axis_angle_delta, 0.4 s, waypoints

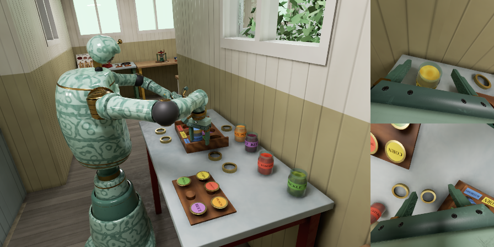R 468 -256 130, 0 1 -100, -59 81 1, 78. L 685 307 111, 94 1 -35, 1 -100 0, 100. Base. Camera 130 -1220 662, 25 88 -40, 95 -30 -6

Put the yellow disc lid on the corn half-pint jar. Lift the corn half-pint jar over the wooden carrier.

right position: -3.7 -14.1 -5.7; rotation: -0.02 0.01 1.00 24.5
left position: 0.0 0.1 -0.1; rotation: 0.26 -0.13 0.96 0.1
base: 0.0 0.0 0.0
